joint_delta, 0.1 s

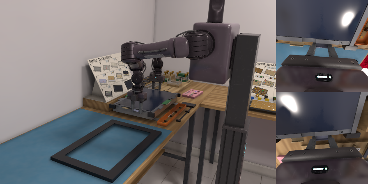R joints 86 48 -123 54 -57 18 12, 543 -474 27, 0 0 -100, 100 1 0, 40. L joints 80 9 -108 78 -69 -5 71, 461 0 28, -1 0 -100, -100 -1 1, 40. Torso joints 806. Base. Camera -223 1308 604, 44 -85 -29, -88 -47 3

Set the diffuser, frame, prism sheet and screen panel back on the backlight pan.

R495495501492500501505460 L499501498503504496497490 B500500500
